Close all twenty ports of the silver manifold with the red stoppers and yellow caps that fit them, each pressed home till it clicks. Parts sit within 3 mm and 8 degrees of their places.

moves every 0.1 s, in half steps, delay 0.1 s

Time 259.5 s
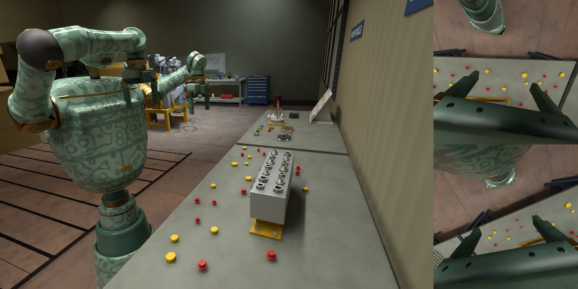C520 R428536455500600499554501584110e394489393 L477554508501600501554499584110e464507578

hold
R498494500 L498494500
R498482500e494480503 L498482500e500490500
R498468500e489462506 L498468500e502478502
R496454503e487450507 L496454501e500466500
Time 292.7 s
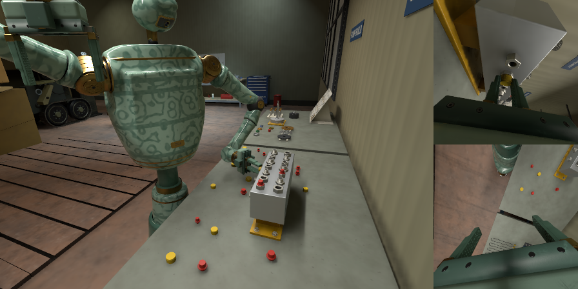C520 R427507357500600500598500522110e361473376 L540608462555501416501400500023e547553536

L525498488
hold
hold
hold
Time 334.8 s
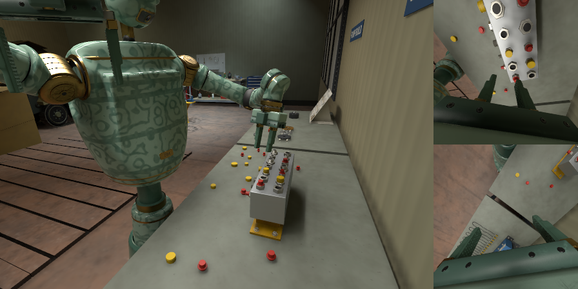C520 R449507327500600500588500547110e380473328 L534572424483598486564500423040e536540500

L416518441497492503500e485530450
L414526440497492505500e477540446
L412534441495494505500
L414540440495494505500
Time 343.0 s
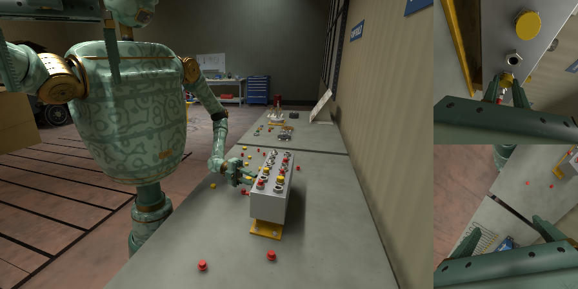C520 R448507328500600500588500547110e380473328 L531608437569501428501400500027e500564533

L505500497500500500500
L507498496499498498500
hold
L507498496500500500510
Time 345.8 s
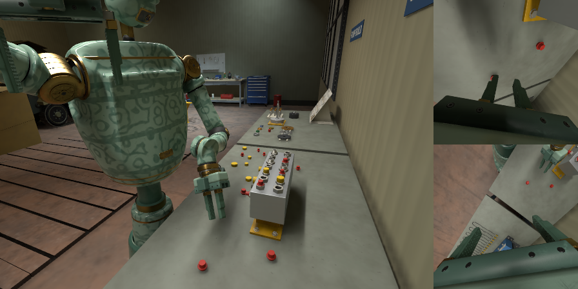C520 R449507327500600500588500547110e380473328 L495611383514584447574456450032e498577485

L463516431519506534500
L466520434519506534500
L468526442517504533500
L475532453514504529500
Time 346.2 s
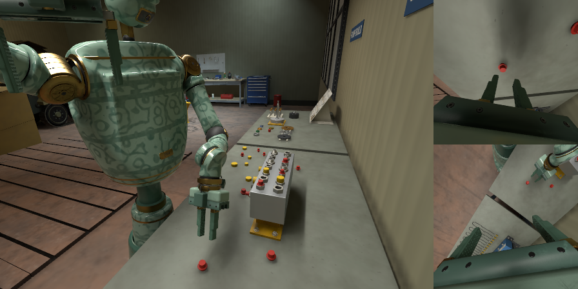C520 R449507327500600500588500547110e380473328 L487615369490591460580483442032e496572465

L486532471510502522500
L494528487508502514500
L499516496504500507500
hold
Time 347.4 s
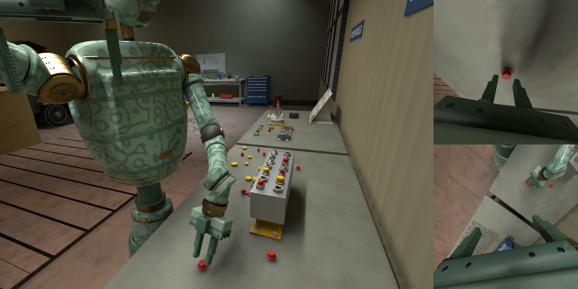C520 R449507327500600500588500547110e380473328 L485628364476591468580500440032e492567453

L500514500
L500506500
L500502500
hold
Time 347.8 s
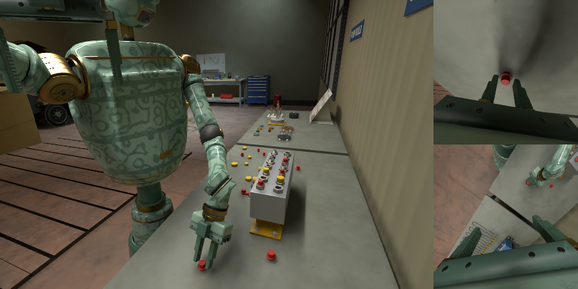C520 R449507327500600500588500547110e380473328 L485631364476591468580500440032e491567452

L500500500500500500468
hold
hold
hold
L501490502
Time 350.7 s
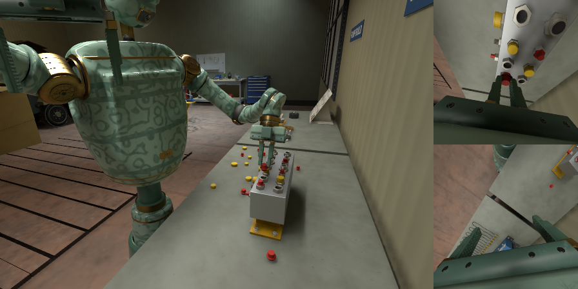C520 R449507327500600500588500547110e380473328 L536584417484591463593500462018e524558502

hold
L498500501
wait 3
L499510502
L499528504
L499540504
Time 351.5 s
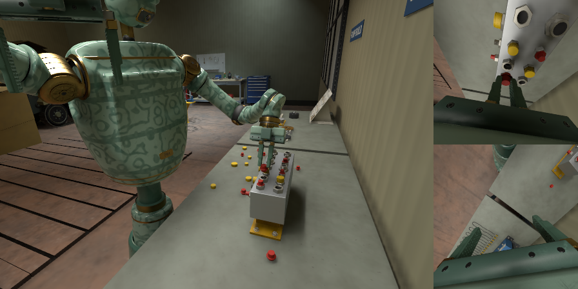C520 R449507327500600500588500547110e380473328 L535585417484591463593500462018e523558502

L499540502
L501536502
L500532500
L500526500500500500500
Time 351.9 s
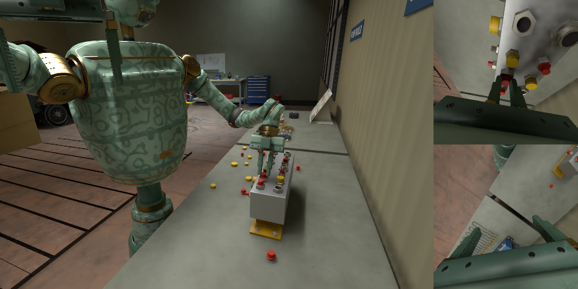C520 R449507327500600500588500547110e380473328 L535593417484591462592500462018e520562503

L501530502
hold
hold
hold
hold
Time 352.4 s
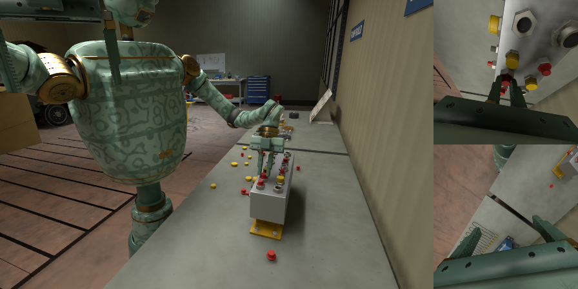C520 R448507327500600500588500547110e380473328 L535593417484591460592499462018e519562503

L500504500502500499500
L501504502504500499500
L499504502
L499502502502498499510
L499500502
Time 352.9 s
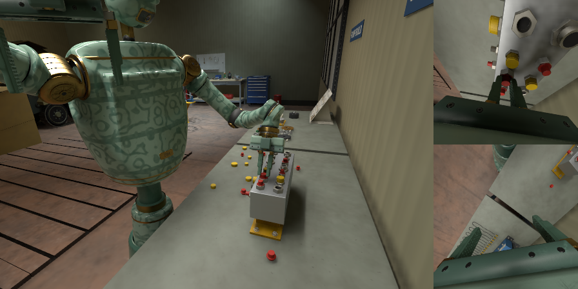C520 R449507327500600500588500547110e380473328 L535593417485591461592499462018e519562503

hold
L500496500
L500494500500500500504
L500482500
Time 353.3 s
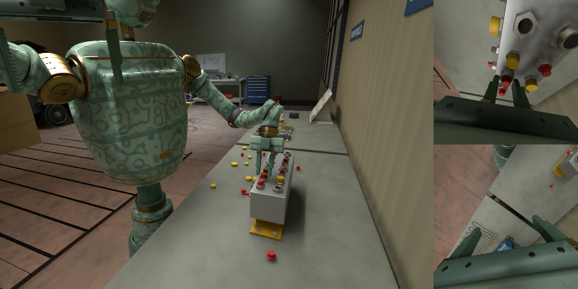C520 R449507327500600500588500547110e380473328 L535593417485591462593500463028e519562503

L499468498
L498456486504492501500
L497450466506480500500
L499462440507472502500e517486438
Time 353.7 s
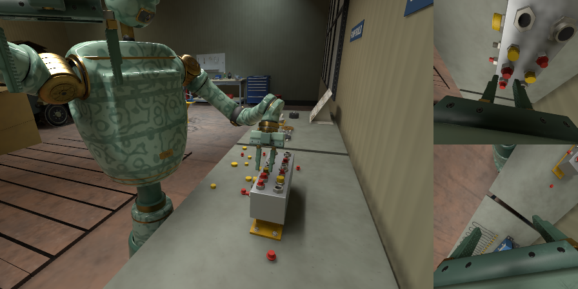C520 R449507327500600500588500547110e380473328 L535587416486592462594500465032e522559502

L497480420507466502500
L497498412507464502500
L497508412508464500500
L498520414508464500500
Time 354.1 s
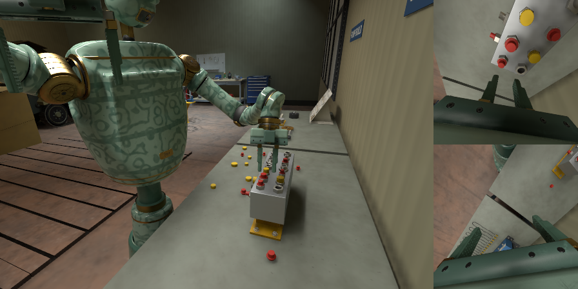C520 R449507327500600500588500547110e380473328 L535582401493593464599502488032e525556487

L496530416506464500500
L496544422506464500500
L499554432506464500500
L498568445506464500500
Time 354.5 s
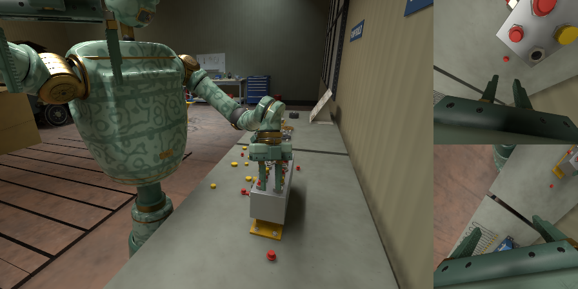C520 R449507327500600500588500547110e380473328 L535589383501595469599503514032e521555468

L498578459506464500500
L499586471506464500500
L498588478506464500500
L498584486506466500500
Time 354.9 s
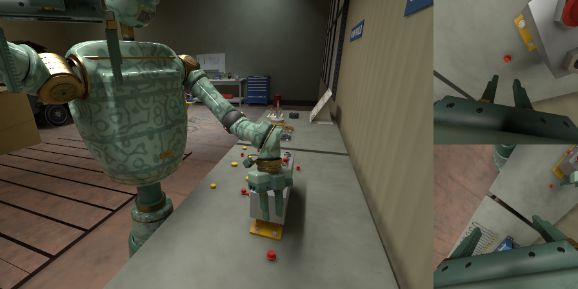C520 R449507327500600500588500547110e380473328 L534604374508597476592502539032e513555457

L500576492506470500500
L499560496504476499500
L499542498502482499500
L500522500
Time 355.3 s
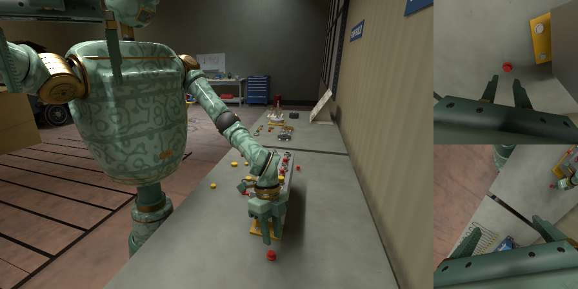C520 R449507327500600500588500547110e380473328 L534620371512598483581500558032e507555449

L501508502
hold
hold
L501516502
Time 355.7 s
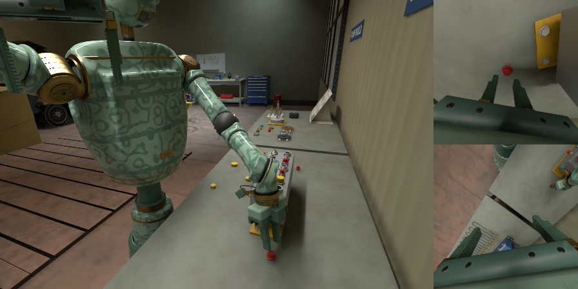C520 R449507327500600500588500547110e380473328 L534623371513598483579500561032e506554448

L501532502
L500536500
L500530500
L500520500
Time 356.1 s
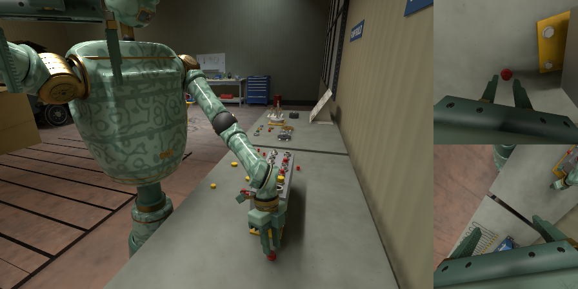C520 R449507327500600500588500547110e380473328 L535628371513598483579500561032e504554446

L501512502500498500500
L500506500
L500504500
hold
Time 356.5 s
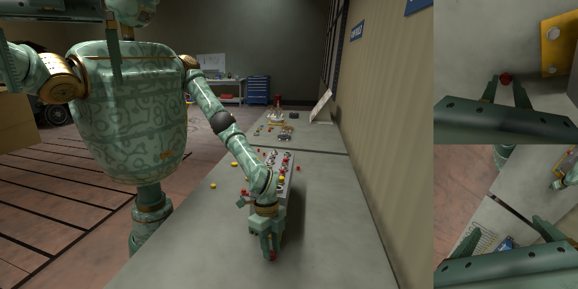C520 R449507327500600500588500547110e380473328 L535631371513598483579500562032e502552443

hold
L498500501500500500468
hold
hold
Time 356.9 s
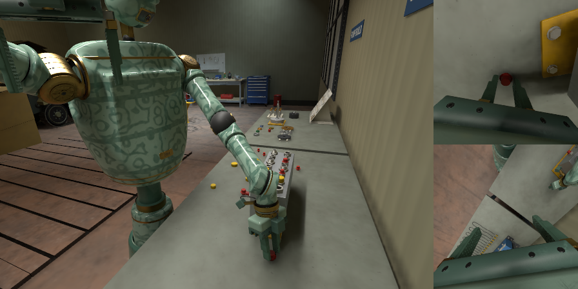C520 R449507327500600500588500547110e380473328 L535632371513598484579500562027e502552443

L501498502
L501496502
L501482502
L501464502
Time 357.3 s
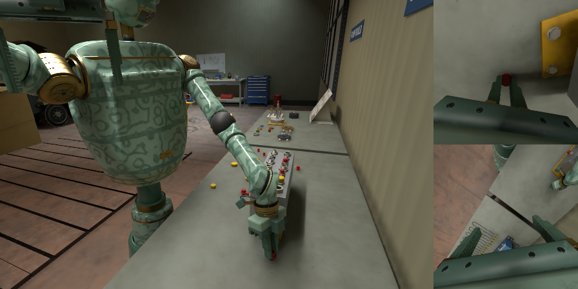C520 R449507327500600500588500547110e380473328 L535631371513598483579500562018e502552443

L502438508
L504418515500502500500
L509402527
L511394534
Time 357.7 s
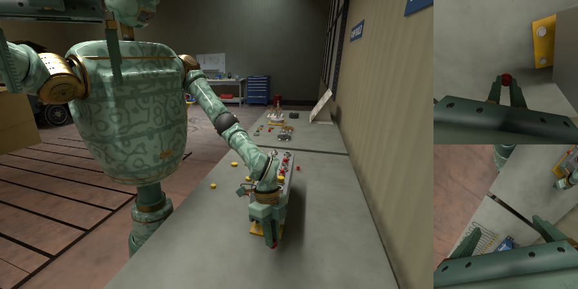C520 R449507327500600500588500547110e380473328 L535619372513598483579500562018e507556450

L513392542e533498537
L515396550
L520402559
L522412569
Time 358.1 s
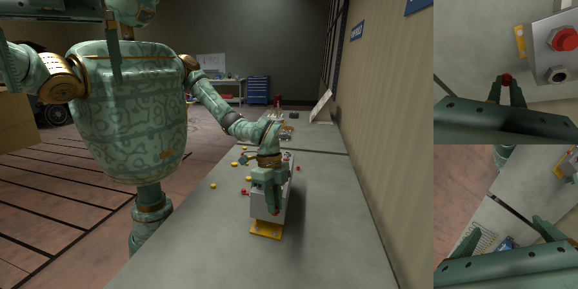C520 R449507327500600500588500547110e380473328 L538597381513598482579500562018e513557459

L524430576
L524452576
L520484561
L512510538
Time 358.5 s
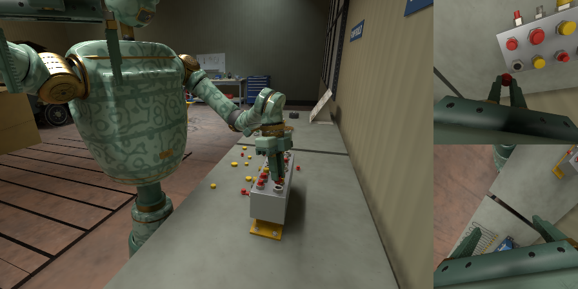C520 R449507327500600500588500547110e380473328 L543582396513598483579500562018e520557470

L505514517
hold
hold
hold
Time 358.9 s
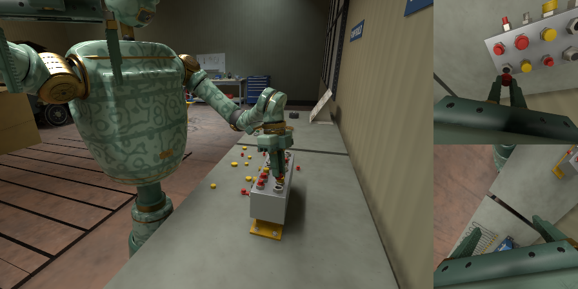C520 R449507327500600500588500547110e380473328 L544584401513598483579500562018e521558475

L500502500
L499518498
L501536496
L501542498
L500540500
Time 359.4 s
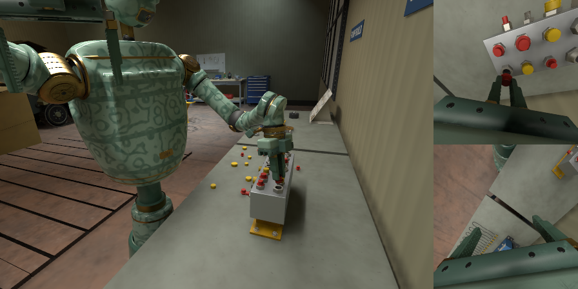C520 R449507327500600500588500547110e380473328 L545588400512598484579500562018e519559474

L500532500
L500528500
L501528502
L501530502
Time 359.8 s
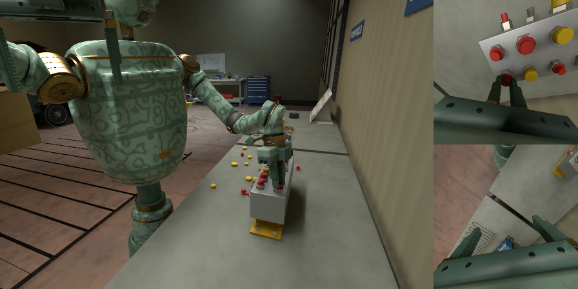C520 R448507327500600500588500547110e380473328 L545593400513598483579500562018e517561475

hold
hold
hold
L502504499501500502500
L501504502502500501500
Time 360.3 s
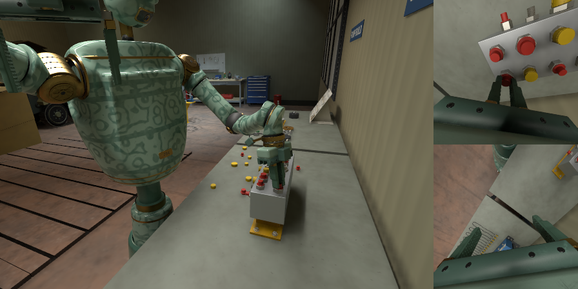C520 R448507327500600500588500547110e380473328 L545593400514597482579500562018e517561475

hold
L501502502500500500510
hold
L501500502
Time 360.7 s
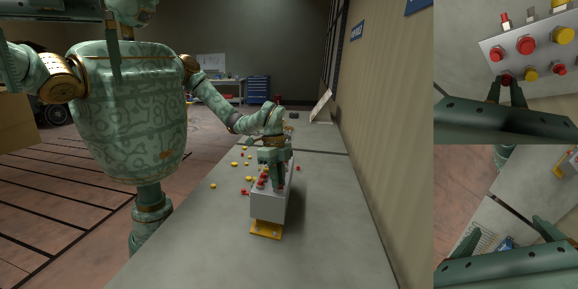C520 R449507327500600500588500547110e380473328 L544593400513598483579500561028e518561475

L500496500
L498492501500500500504
L498480501
L499468504
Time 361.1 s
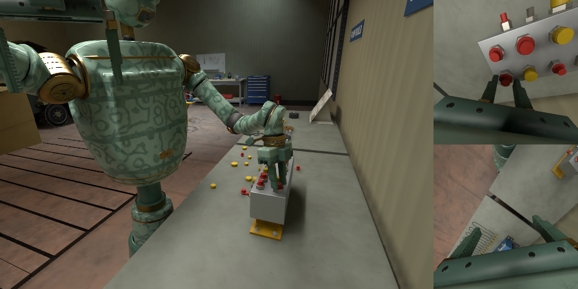C520 R449507327500600500588500547110e380473328 L545593400513598483579500561032e518561475

L493456520
L484452541498500499500
L477464568495500497500
L469482587495500495500e501514589
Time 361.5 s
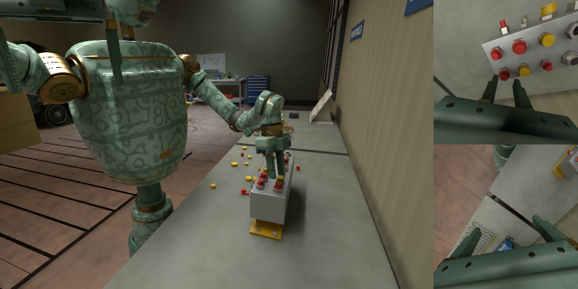C520 R449507327500600500588500547110e380473328 L543585404514597482579500562032e520559479

L465496596495500497500e489518600
L464506598497500497500e482516604
L465516596497500497500
L465526594495500497500
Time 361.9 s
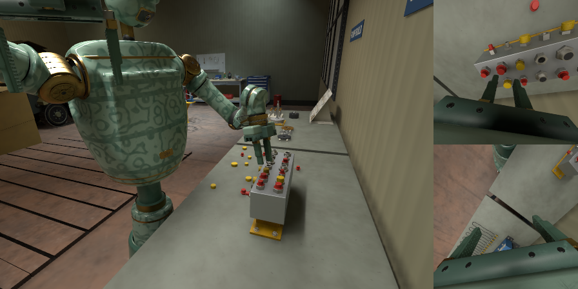C520 R449507327500600500588500547110e380473328 L536583423517596478579500562032e519563499

L466536592495500497500
L468546589497500495500
L473560577497500495500
L478574564495498495500e413506585
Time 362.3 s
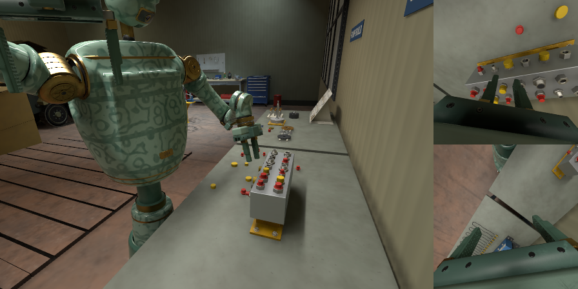C520 R449507327500600500588500547110e380473328 L529590443520594474579500561032e508565523

L484586548495498495500e414506566
L487592537495500495500
L492592525495500495500
L494584516
